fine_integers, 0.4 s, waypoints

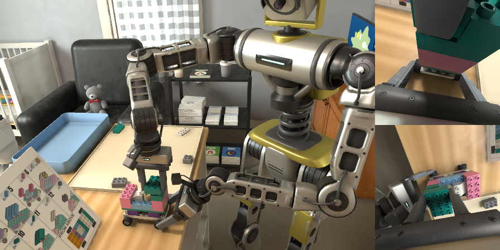R 462 -109 137, 0 0 -100, 64 -76 0, 46. L 437 -107 22, 51 -57 -64, -75 -66 0, 89. Base. Camera 787 502 686, -53 -71 -47, -78 62 -6
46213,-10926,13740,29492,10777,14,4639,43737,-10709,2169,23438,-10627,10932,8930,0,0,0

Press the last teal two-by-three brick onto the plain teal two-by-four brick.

46286,-10911,12514,29492,10776,11,3652,43809,-10711,1979,23466,-10634,10886,7000,0,1,-2
